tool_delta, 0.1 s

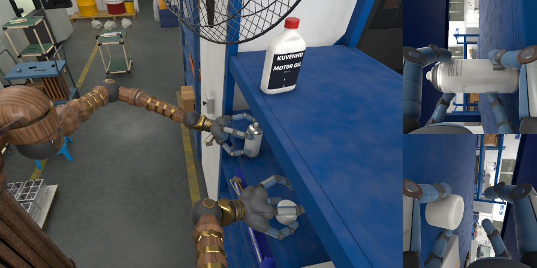R 268 645 416, 93 26 27, 37 -68 -63, 88, tips 0 -59 179, 49 0 179, 0 49 179, -59 0 179. L 201 668 743, 89 0 -45, -32 71 -63, 96, tips 0 57 179, 57 0 179, 0 -58 179, -58 0 179. Camera 746, -1 65 76, 100 1 0

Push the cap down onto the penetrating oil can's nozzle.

R538484485499499500495t500500500i495500500m500495500r501499500 L500499500500500500497t500498499i496500499m501505499r505501499
